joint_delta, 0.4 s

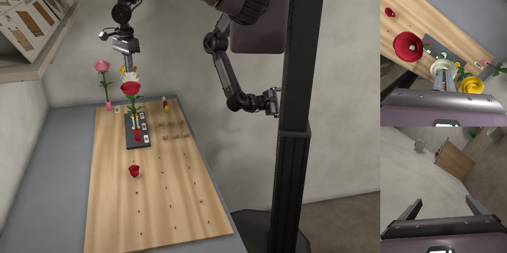R joints 37 14 -141 82 -79 13 -167, -102 -291 884, -82 -55 -18, -21 57 -79, 110. L joints 115 18 -120 92 -67 23 35, 510 80 1143, 0 0 -100, 80 -60 0, 5. Torso joints 901. Base. Camera 13 1258 1552, 20 -86 -46, -98 -21 -4

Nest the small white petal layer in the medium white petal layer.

L492499497498505493500504 B500500500
